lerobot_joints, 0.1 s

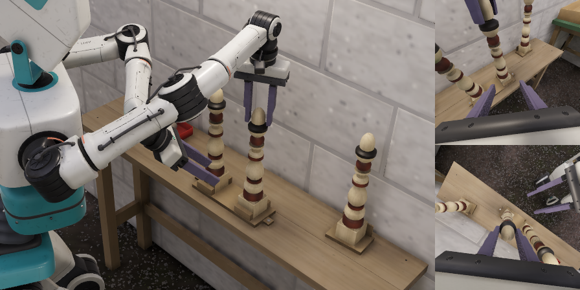R joints 115 4 -110 39 -61 98 163, 593 -97 322, 0 0 -100, -76 65 0, 45. L joints 96 -3 -100 108 -132 91 108, 457 -104 193, 72 -10 -69, -13 -99 0, 68. Torso joints 299. Base. Camera -67 -1340 1256, 33 74 -59, 92 -39 2
{"right_j1.pos": 114.6, "right_j2.pos": 3.9, "right_j3.pos": -109.7, "right_j4.pos": 38.8, "right_j5.pos": -61.0, "right_j6.pos": 98.3, "right_j7.pos": 163.2, "right_grip.pos": 35, "left_j1.pos": 96.0, "left_j2.pos": -3.3, "left_j3.pos": -100.1, "left_j4.pos": 108.1, "left_j5.pos": -132.2, "left_j6.pos": 91.0, "left_j7.pos": 107.5, "left_grip.pos": 53, "t1.pos": 298.8, "forward.pos": 0.0, "left.pos": 0.0, "turn_left.pos": 0.0}

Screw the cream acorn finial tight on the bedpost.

{"right_j1.pos": 113.9, "right_j2.pos": 4.1, "right_j3.pos": -107.6, "right_j4.pos": 38.6, "right_j5.pos": -63.0, "right_j6.pos": 99.1, "right_j7.pos": 140.0, "right_grip.pos": 35, "left_j1.pos": 96.1, "left_j2.pos": -3.3, "left_j3.pos": -100.1, "left_j4.pos": 108.1, "left_j5.pos": -132.2, "left_j6.pos": 91.0, "left_j7.pos": 107.5, "left_grip.pos": 53, "t1.pos": 298.8, "forward.pos": 0.0, "left.pos": 0.0, "turn_left.pos": 0.0}
